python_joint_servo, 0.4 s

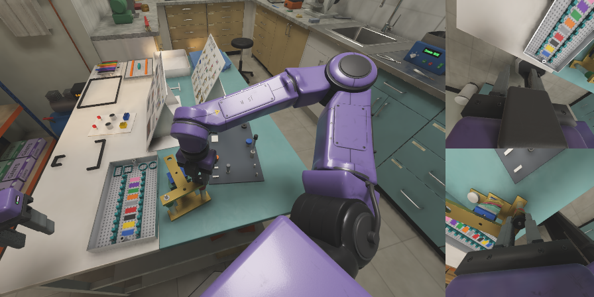R joints 132 56 56 132 81 93 96, 371 -181 140, 0 0 -100, -84 -54 0, 25. L joints 141 43 49 111 -30 -93 70, 453 187 201, 0 0 -100, -16 -99 0, 42. Torso joints 737. Base. Head -40 49. Camera 110 -50 601, 51 -42 -75, -64 -77 0
right.servo_j([2.303, 0.977, 0.978, 2.300, 1.411, 1.616, 1.684])
right.gripper.move(0.025)
left.servo_j([2.458, 0.755, 0.858, 1.942, -0.521, -1.621, 1.222])
left.gripper.move(0.042)
torso.move(0.737)
base.move(0.000, 0.000, 0.000)
head.move(-0.698, 0.850)

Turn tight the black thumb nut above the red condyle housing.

right.servo_j([2.289, 0.982, 0.991, 2.300, 1.402, 1.625, 2.077])
right.gripper.move(0.015)
head.move(-0.696, 0.850)
